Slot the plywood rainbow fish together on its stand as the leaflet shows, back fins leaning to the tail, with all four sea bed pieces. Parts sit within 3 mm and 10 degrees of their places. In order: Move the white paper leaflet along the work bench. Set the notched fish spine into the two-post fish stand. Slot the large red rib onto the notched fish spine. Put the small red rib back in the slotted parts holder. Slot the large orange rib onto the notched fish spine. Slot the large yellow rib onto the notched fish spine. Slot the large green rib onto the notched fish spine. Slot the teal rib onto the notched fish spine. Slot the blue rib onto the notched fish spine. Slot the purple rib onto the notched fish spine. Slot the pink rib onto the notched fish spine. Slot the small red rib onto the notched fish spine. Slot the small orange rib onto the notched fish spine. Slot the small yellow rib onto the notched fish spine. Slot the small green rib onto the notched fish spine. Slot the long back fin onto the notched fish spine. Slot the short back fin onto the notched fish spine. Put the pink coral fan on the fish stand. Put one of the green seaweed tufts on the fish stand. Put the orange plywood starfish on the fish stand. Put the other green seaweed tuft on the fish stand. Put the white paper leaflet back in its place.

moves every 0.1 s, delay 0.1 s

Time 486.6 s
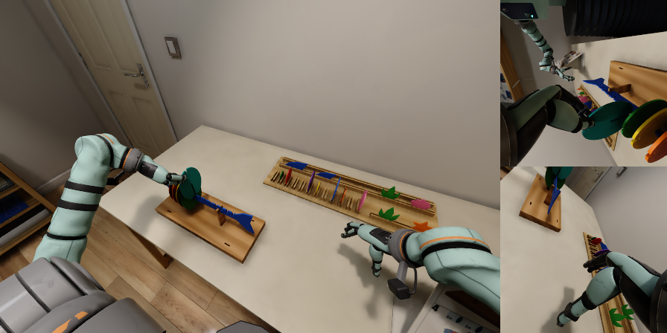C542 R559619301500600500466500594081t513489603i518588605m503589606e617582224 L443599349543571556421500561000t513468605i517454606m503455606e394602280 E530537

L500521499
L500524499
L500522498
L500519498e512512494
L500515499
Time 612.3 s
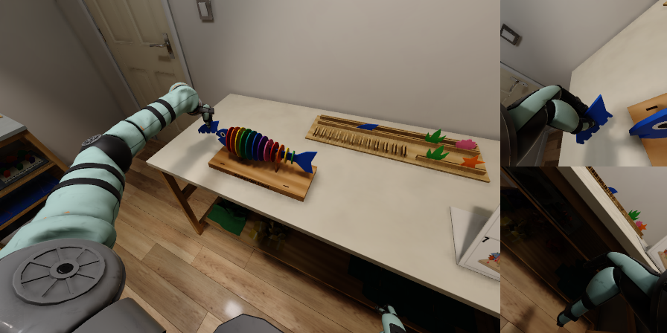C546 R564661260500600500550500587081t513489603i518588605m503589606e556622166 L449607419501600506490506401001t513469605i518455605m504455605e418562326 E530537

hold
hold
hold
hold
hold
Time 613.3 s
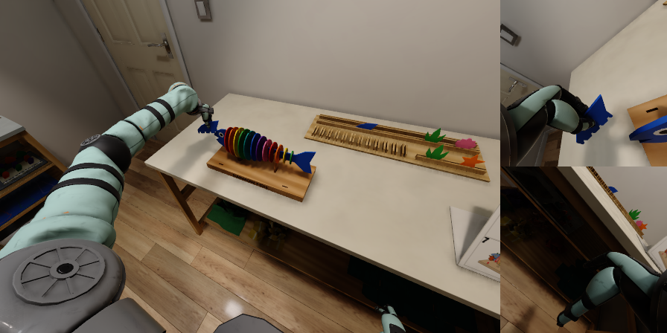C546 R564661259500600500550500587081t513489603i518588605m503589606e555621164 L448607419501600506490506401001t513469605i518455605m504455605e417562324 E530537

L507459493
L513455488500502500500
L523459481500507500500
L530469474500511500500
L536480469500513499500
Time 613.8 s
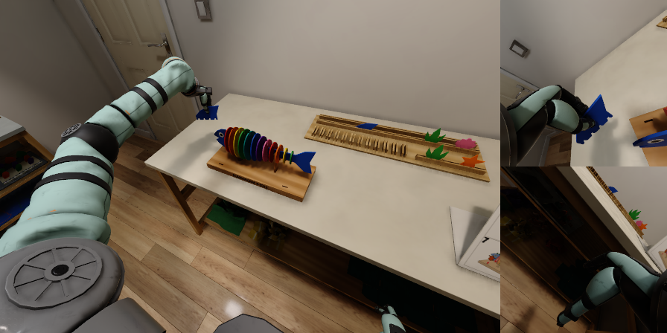C546 R564661259500600500550500587081t513489603i518588605m503589606e555621164 L454587414501600506485506401001t513469605i518455605m504455605e414554324 E530537

L539488467500515499500
L540491466499515499500
L541493466499514499500
L541493466500513499500
L536496469500511499500
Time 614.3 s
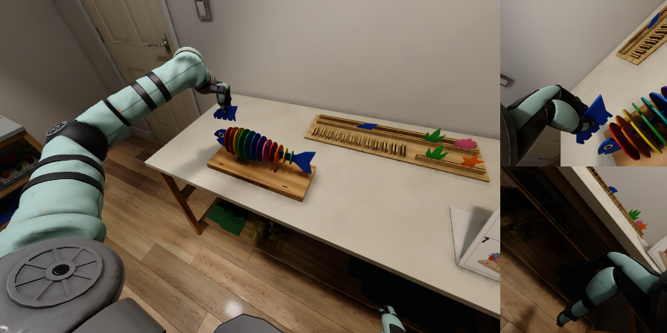C546 R564661259500600500550500587081t513489603i518588605m503589606e555621164 L475580397503600506461507408001t513469605i518455605m504455605e411552323 E530537

L525504479499507499500
L514509488
L506506494
L502501497500501500500
hold
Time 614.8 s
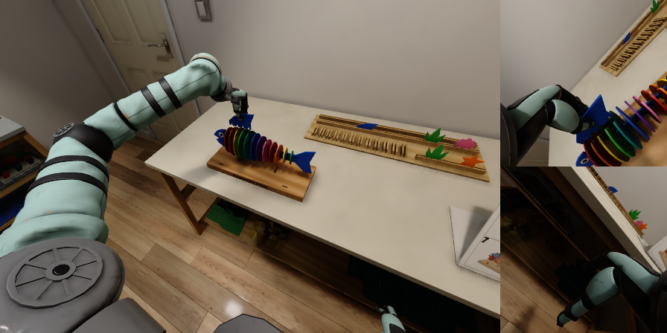C546 R564661259500600500550500587081t513489603i518588605m503589606e555621164 L486583387505600505451507413001t513469605i518455605m504455605e412553323 E530537

L500498499
hold
L500500499
L500506499
L500511500
L500511500500500499500
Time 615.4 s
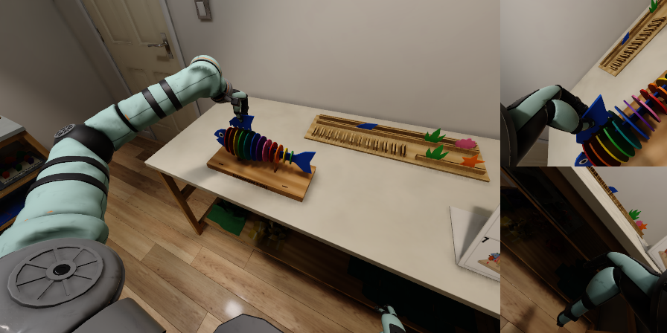C546 R564661259500600500550500587081t513489603i518588605m503589606e555621164 L486584387505600505450507413001t513469605i518455605m504455605e412554323 E530537

L500509499
L500508498500500500500
L500507498
hold
L500500499
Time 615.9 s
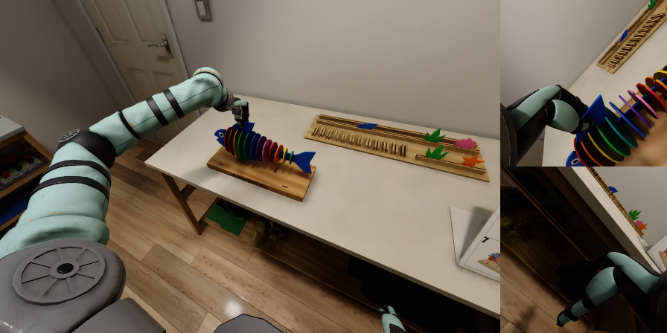C546 R564661259500600500550500587081t513489603i518588605m503589606e555621164 L486590388505600505450507413001t513469605i518455605m504455605e412557323 E530537

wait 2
Lt500497499m500501500
Lt500499500i500501500m500501500
Lt500501500i500499500m500499500
Lt500502500i500498500m500498500
Lt500502500i500497500m500497500
Lt500503500i500497500m500497500
Li500495500m500496500
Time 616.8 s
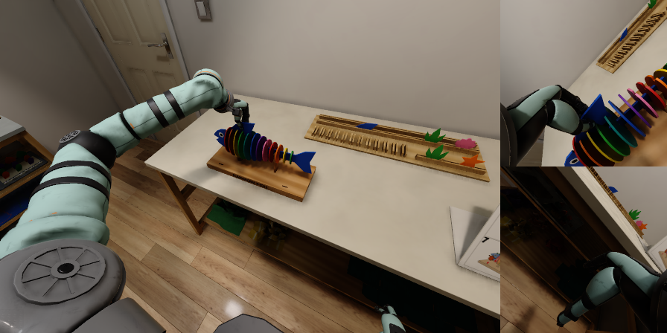C546 R564661259500600500550500587081t513489603i518588605m503589606e555621164 L486591388505600505450507413005t513471605i518453606m504453605e412557323 E530537

hold
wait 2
Lm500499500
hold
L501497499
hold
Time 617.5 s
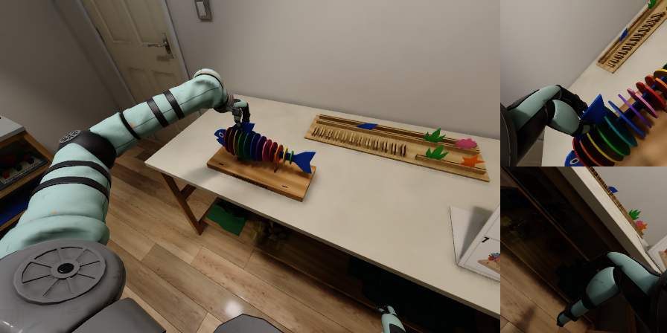C546 R564661259500600500550500587081t513489603i518588605m503589606e555621164 L486591388505600505450507413011t513473605i518449606m503449605e412557323 E530537

L500493498
L499482497
L496475500500499500500
L486479509499497498500
L476488518499494495500
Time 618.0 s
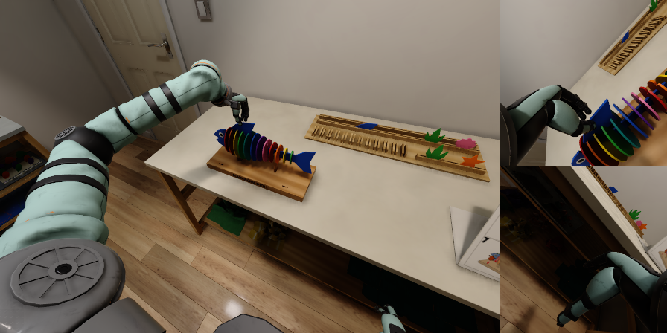C546 R564661259500600500550500587081t513489603i518588605m503589606e555621164 L485585388505600505451507413012t513473605i518449606m503449605e412554323 E530537

L469497525499490492500
L467502527498489491500
L473503522498492494500
L482502515500495497500
L492500506
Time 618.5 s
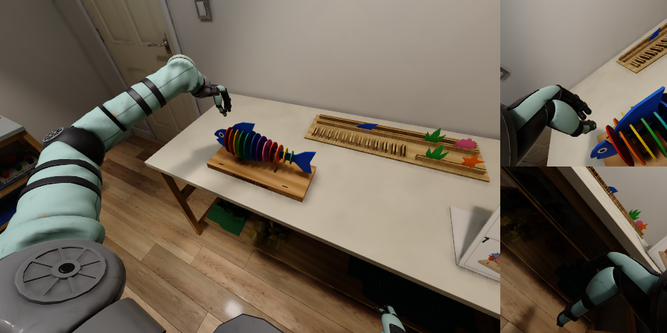C546 R564661259500600500550500587081t513489603i518588605m503589606e555621164 L471583401517598502466508406012t513473605i518449606m503449605e409554321 E530537

hold
hold
L500498499500500500500
hold
hold
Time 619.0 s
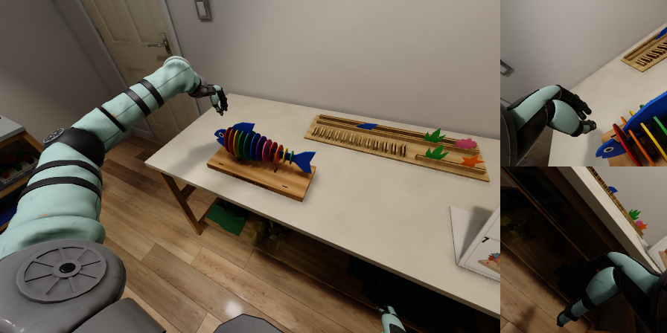C546 R564661259500600500550500587081t513489603i518588605m503589606e555621164 L468584403518598503468509406012t513473605i518449606m503449605e408554321 E530537

L501498498 B501499498
B507496490
B516491477
B526485463
B534479450
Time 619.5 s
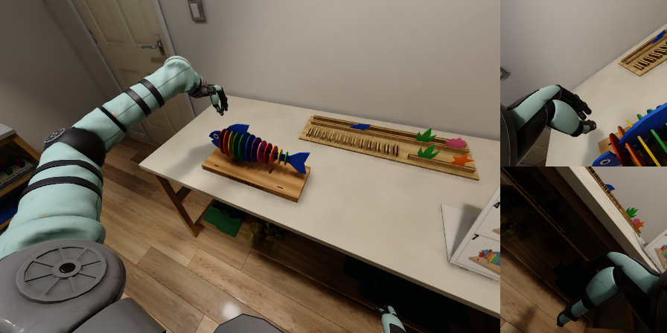C546 R565661260500600500550500587081t513489603i518588605m503589606e557622166 L469584403519598503468510406012t513473605i518449606m503449605e411555323 E530537

B541474440
B545471433
B548470429
B548469429
B546470432
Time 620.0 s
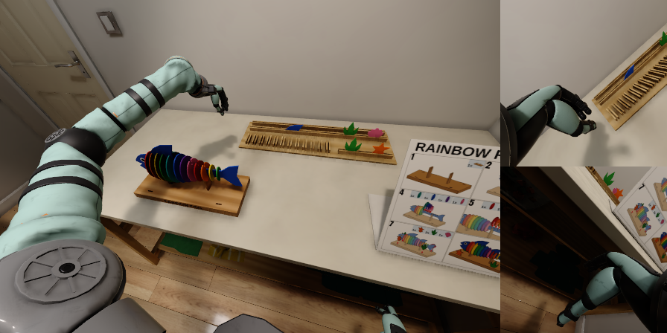C546 R564661259500600500550500587081t513489603i518588605m503589606e556621164 L469584403518598503467509406012t513473605i518449606m503449605e409554321 E530537

B542473437
B536477445
B529482457
B520488471
B510494485
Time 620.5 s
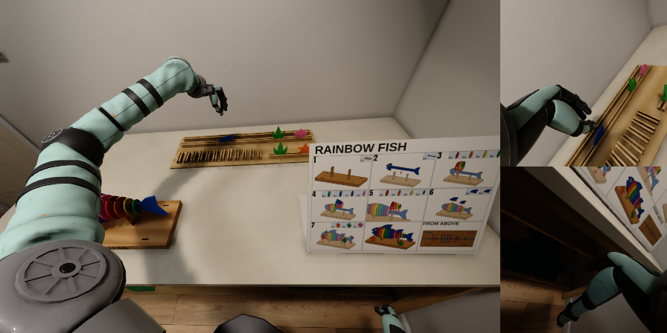C546 R563661258499600500550500587081t513489603i518588605m503589606e554621163 L468584402518598503468509406012t513473605i518449606m503449605e407554320 E530537

hold
hold
hold
hold
hold
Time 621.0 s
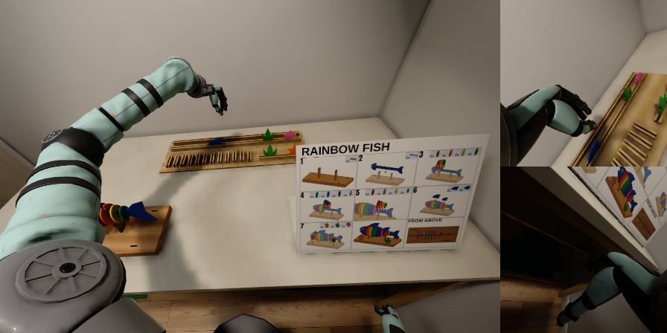C546 R564661259500600500550500587081t513489603i518588605m503589606e556621165 L469584403518598503468509406012t513473605i518449606m503449605e409554321 E530537

hold
hold
hold
hold
L499499500
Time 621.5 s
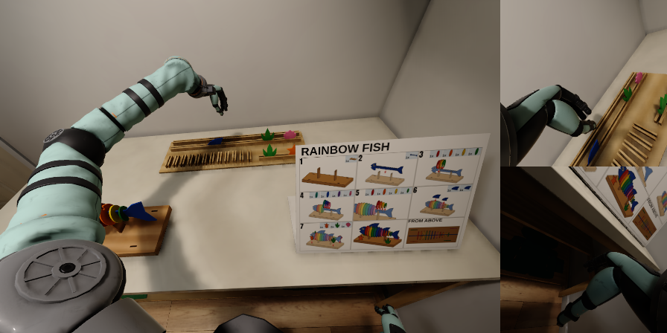C546 R564661259500600500550500587081t513489603i518588605m503589606e555621164 L468584403518598503468509406012t513473605i518449606m503449605e409554321 E530537

L493503505
L485508511500499499500
L476514517499495496500
L471519521499490493500
L471524520498488492500
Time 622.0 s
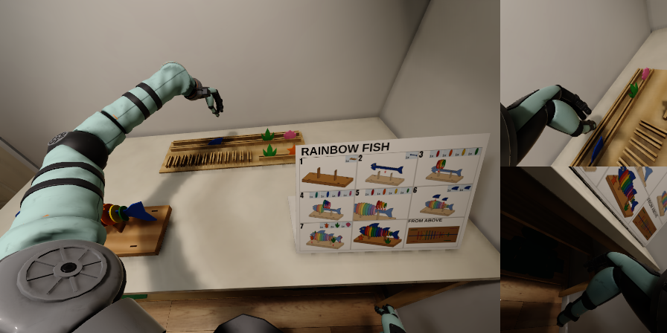C546 R564661259500600500550500587081t513489603i518588605m503589606e555621164 L462588408521598503471509405012t513473605i518449606m503449605e409557321 E530537

L475528517498487491500
L481533513499487490500
L486537509499487491500
L491539504498489492500
L495539501499491494500
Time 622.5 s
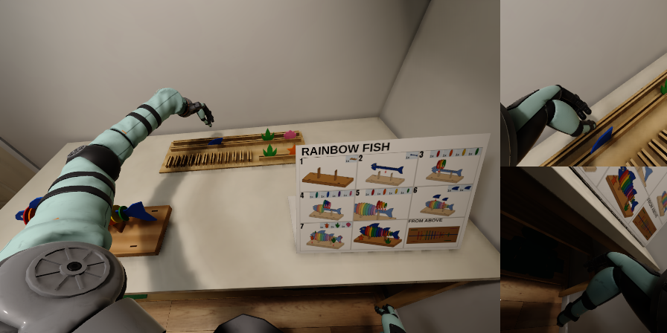C546 R564661259500600500550500587081t513489603i518588605m503589606e555621164 L451604417535593505493508401012t513473605i518449606m503449605e411566321 E530537

L498532500500495497500
L500522499500498499500
L501510498
hold
hold
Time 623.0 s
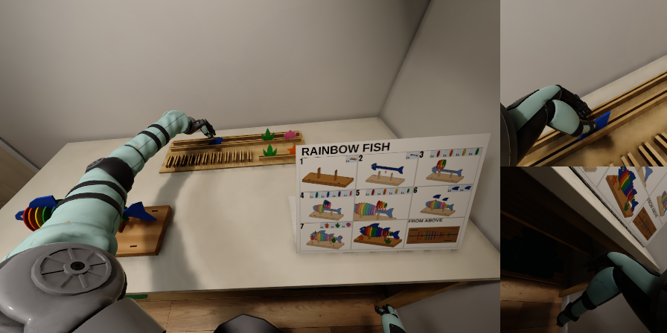C546 R564661259500600500550500587081t513489603i518588605m503589606e555621164 L449621418542590507504506400012t513473605i518449606m503449605e414574320 E530537

hold
L503503500
L506509500500501500500
L507511500
L506509500
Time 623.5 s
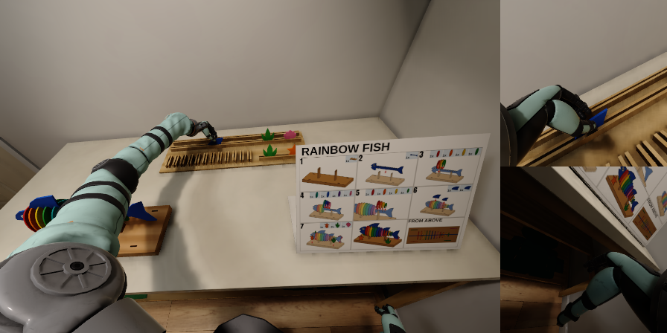C546 R564661259500600500550500587081t513489603i518588605m503589606e555621164 L450625418542591507504506400012t513473605i518449606m503449605e416575321 E530537

L504504499
hold
L500498498
hold
R500497499
R500487499
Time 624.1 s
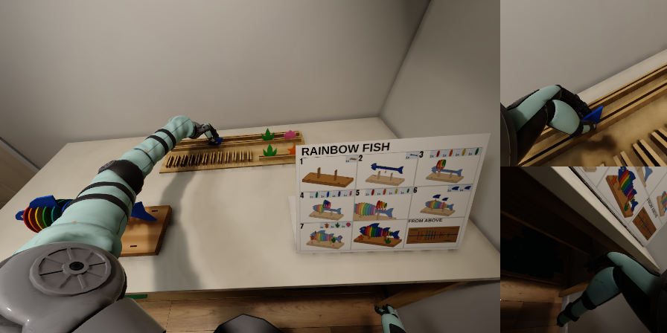C546 R564661259500600500550500587081t513489603i518588605m503589606e555621164 L452627418542591507504506400012t513473605i518449606m503449605e419577321 E530537

R501475499500498500500
R501468500500493500500
R502465502500487500500
R503467503500484500500e525500510
R503470504500483500500
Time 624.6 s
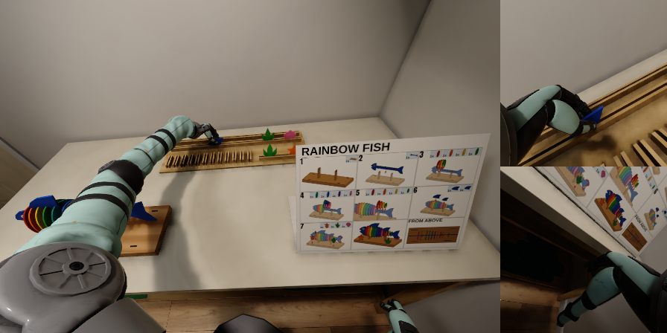C546 R564648260500600500540500592081t513489603i518588605m503589606e557622166 L452627418542590507504506400012t513473605i518449606m503449605e419577321 E530537

R504472505500483500500
R505472507500483500500
R505473508500483500500
R506473509500483501500
R507473511500483501500
